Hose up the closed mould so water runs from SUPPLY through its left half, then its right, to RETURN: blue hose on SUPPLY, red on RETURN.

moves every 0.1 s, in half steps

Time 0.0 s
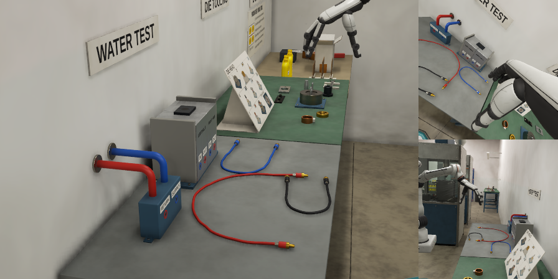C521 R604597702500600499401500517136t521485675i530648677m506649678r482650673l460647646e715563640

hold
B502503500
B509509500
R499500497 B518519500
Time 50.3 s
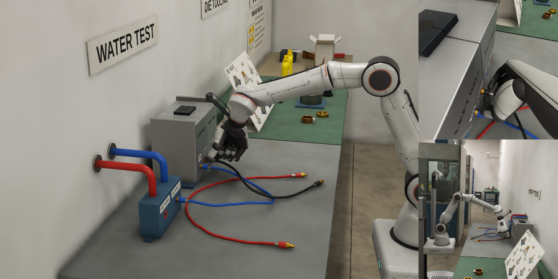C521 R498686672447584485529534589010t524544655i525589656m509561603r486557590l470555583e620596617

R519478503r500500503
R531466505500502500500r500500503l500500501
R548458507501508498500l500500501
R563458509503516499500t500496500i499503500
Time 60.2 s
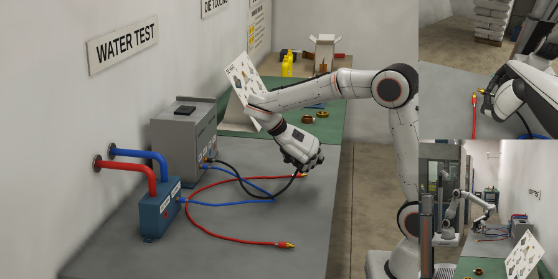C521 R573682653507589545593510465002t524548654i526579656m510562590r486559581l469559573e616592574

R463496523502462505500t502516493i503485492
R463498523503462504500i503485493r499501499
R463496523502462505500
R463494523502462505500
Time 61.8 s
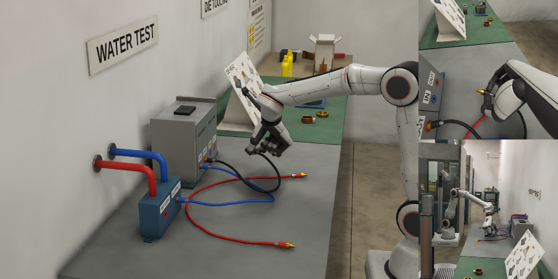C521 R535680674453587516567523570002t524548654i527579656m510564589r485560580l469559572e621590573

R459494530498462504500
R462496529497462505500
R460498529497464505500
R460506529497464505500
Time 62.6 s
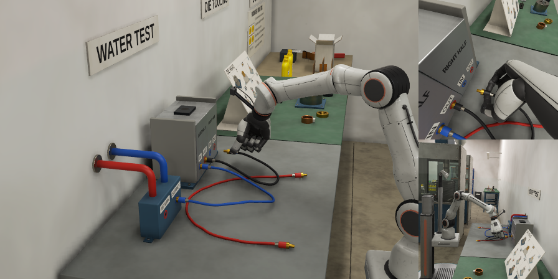C521 R517684683450585484523531592002t524548654i527579657m510564589r485560580l469559572e612597588

R472514510495490504500
R484502505
R493500501t504515494i502487493r500501499
Rt504510496i501491495m500500499l500500499
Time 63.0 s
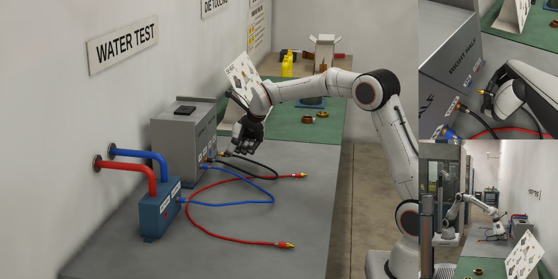C521 R512687685450584478516535592002t525548654i527579657m510564589r485561580l469559572e610599591

Rt503507498i500493497
hold
Rl501500500
Rt501508497i501493496m500500501
hold
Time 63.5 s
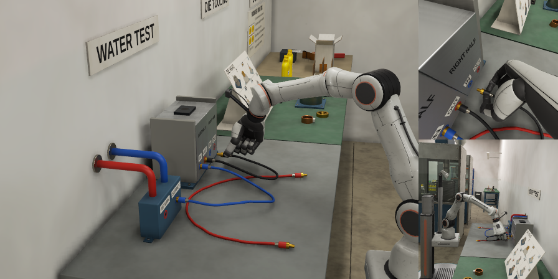C521 R512687685450583478517535592003t526548655i526580657m510564589r485561579l469559572e610599591

hold
R490496506500502500500
R480494512501504498500
R475496514499504497500
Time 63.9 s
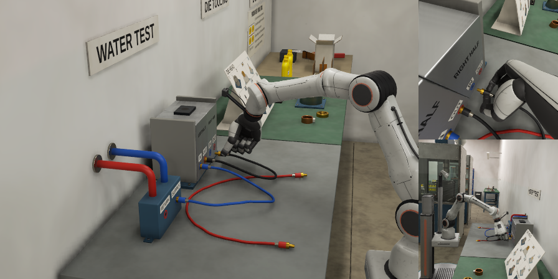C521 R509687687450584479519534592003t526548655i526580657m510564589r485561579l469559572e608600593

R476496510
R481496506i502492496
R486496501
R490496502
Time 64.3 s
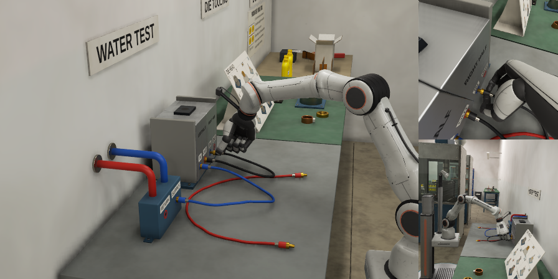C521 R505687688450584478519535592003t526548655i526580657m510564589r485561579l469559572e604603595

R496498500i501493496
R496496498t501508497i501492496
Rt501510496i501490495
R498496499t502512495i502489494
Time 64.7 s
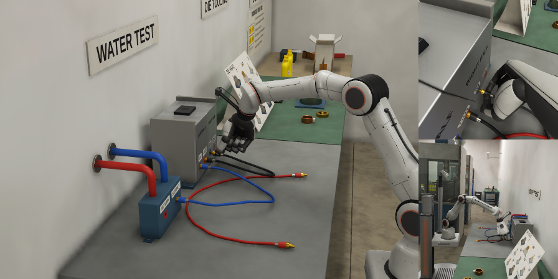C521 R504687689450584479519535592002t525548654i526579657m510564589r485561579l469559572e604604595

Rt502513494i502488493
Rt502514494i503486492
Rt503519491i504482489r500500501l501500501
R494496499500504500500t504529484i506473481m500500501
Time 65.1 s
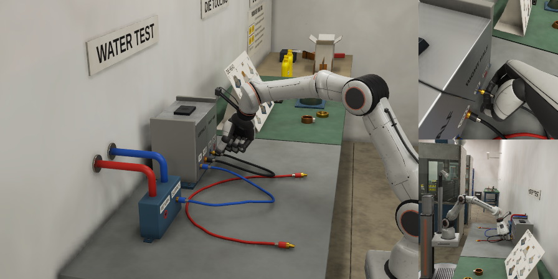C521 R504687689450584479519535592001t525549654i526579657m510564589r486561579l469559572e604604596

R488494498501506498500t505532481i507470478
R483494498t505534480i507468477
R480494499m500500499r500500499
R479492500500500500500
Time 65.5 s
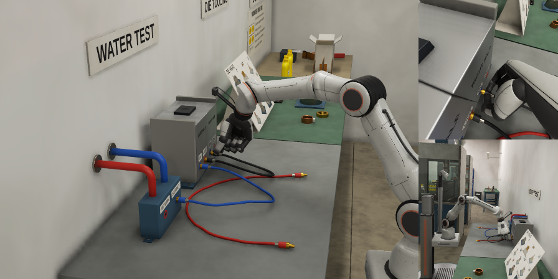C521 R502686689451585480522535591000t523550654i526580657m510564589r486561580l469559572e602605596

R478492499i508467476
R478494499
R478494499
R478494499
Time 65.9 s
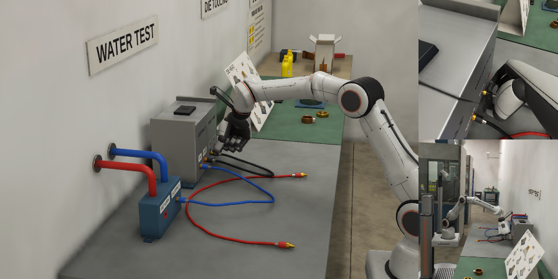C521 R501686689450585480523535591000t520551654i526580658m510564589r486561580l469559572e601606597

R479494498
R481496497
hold
hold
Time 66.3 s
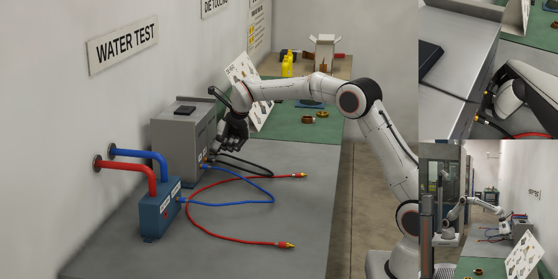C521 R500686689451585480523535591000t523551654i526580658m510564589r486561580l469559572e600606597

hold
R497496496
R504498497
R505498498t506532480
hold
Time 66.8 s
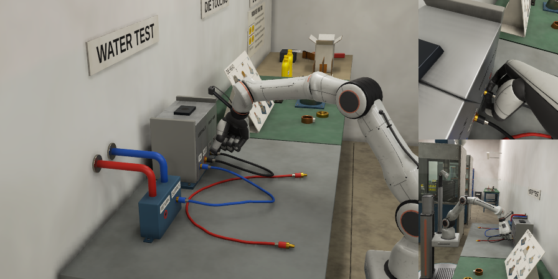C521 R500686690451585480522535591000t523550655i526580658m510564589r486561580l469559572e600606597

hold
Rt503518491i504481489
Rt500501500i500499500
R505498496t500499500i500501500
Rt500498500i500502500
Rt500498500i500502500
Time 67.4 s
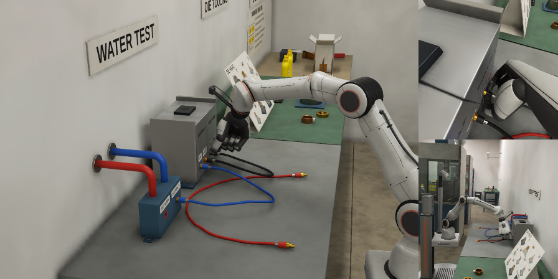C521 R500686689451585480522535591002t524549655i525582658m510564589r486561580l469559572e601606597

Rt500497500i500503500
Rt500493500i499509499m500499506r500497504l501497503
Ri499508498m500499508r500495505l501496505
Rt500498500i499504499m499499508r500498508l501497508
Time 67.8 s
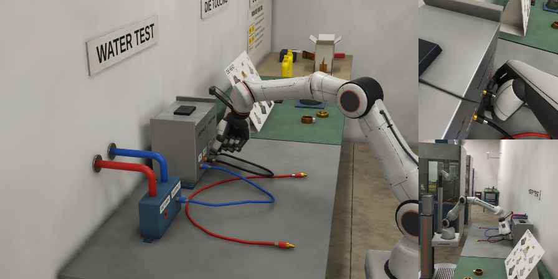C521 R500686689451585480522535591012t524543655i525590657m510563594r486558583l469556575e601606597

Rt501502500i500499500m499500509r500499505l501499506
R503496499i500498500m500499508r500500504
R505492498m500499505r500500503l501500503
R513482500m500500503r500500503
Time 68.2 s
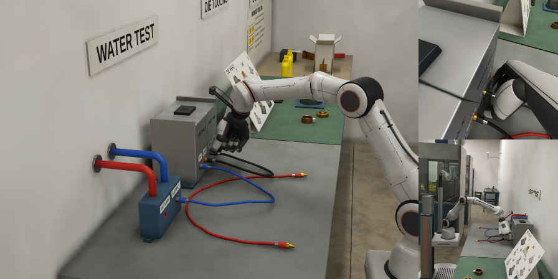C521 R500686689450585480522535591010t524544655i525589657m509562603r486557589l470555581e601606597

R526468502r500500503l500500503
R539460503500508500500r500500503
R549460497501520498500
R550468488502530496500t500496500i500503500
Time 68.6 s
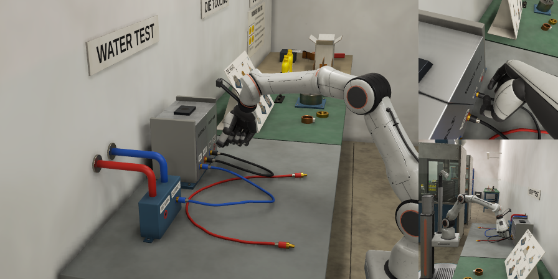C521 R506680690449584482526535590009t525545655i525589657m509562605r486557593l469555584e606602593

R542482484502534496500
R535494480502538496500
R531500480502538496500
R526502480502538496500
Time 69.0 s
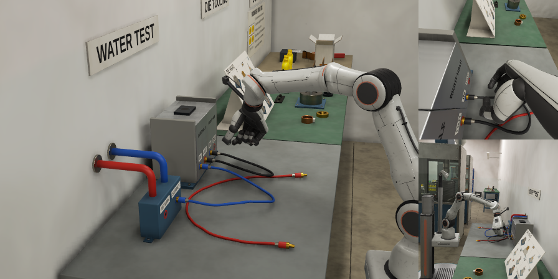C521 R516676687448585499552532579015t524541655i525592657m509562605r486557593l469555585e609597587

R527504483500540496500
R528502481500540496500
R528502481500538496500
R526502480500538496500
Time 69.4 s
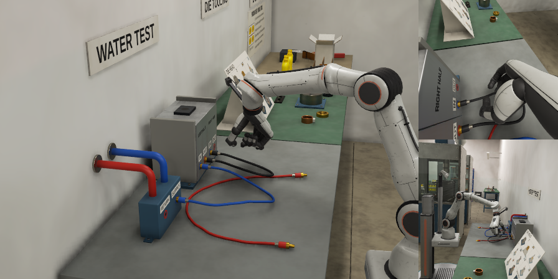C521 R522677685452586514573531561015t524541655i525592657m509562605r486557593l469555585e609597584

R526502482500540496500
R526502482498538495500
R526504482498538495500
R526504485500540496500
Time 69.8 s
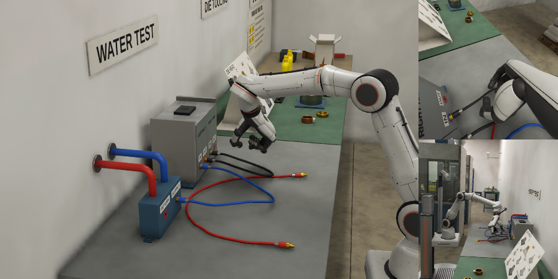C521 R527677682459588525587529541015t524541655i525592657m509562605r486557593l469555585e606598584

R525502484499540497500
R525502484497538496500
R525502484497538496500
R526504485497540496500
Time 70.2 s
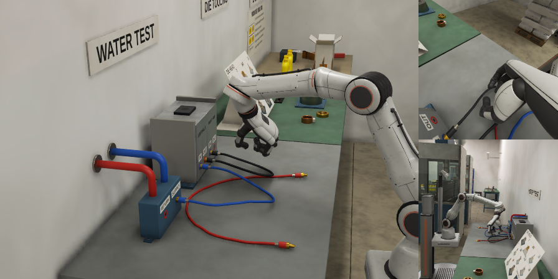C521 R534678679471589536596527510015t524541655i525592657m509562605r486557593l469555585e602600585

R526504485497540496500
R526502485497540496500
R525502486497540496500
R525502486497538496500
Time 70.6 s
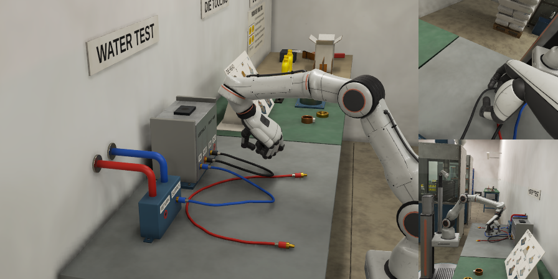C521 R540679676483590541596525485015t524541655i525592657m509562605r486557593l469555585e599603588

R525504486497538496500
R525504486497540496500
R524504488496540498500
R524502488496540498500
